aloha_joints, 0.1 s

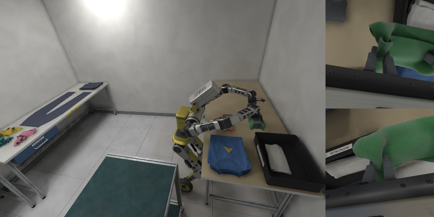R joints 119 6 -110 63 -61 71 47, 559 20 1001, 25 20 -95, -11 98 18, 15. L joints 115 38 -101 82 -74 79 45, 551 171 1001, 27 -19 -94, 0 -98 20, 14. Torso joints 298. Base. Camera 327 -1159 1913, -40 75 -54, 91 39 -13
[2.010, 0.668, -1.759, 1.431, -1.288, 1.370, 0.778, 0.13, 2.077, 0.112, -1.927, 1.105, -1.071, 1.242, 0.829, 0.14, 0.298, 0.000, 0.000, 0.000]

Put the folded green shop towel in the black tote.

[2.000, 0.599, -1.754, 1.397, -1.309, 1.340, 0.817, 0.09, 2.076, 0.172, -1.936, 1.133, -1.095, 1.222, 0.795, 0.09, 0.298, 0.000, 0.000, 0.000]
